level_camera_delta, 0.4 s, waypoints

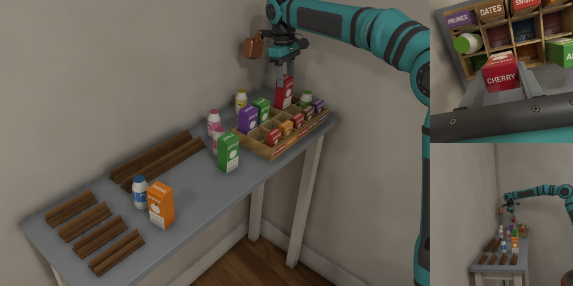R 232 543 1112, 13 98 -12, -68 0 -73, 47. Camera 685, 0 58 81, 100 0 0

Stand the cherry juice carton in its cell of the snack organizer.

R500536500500499500498
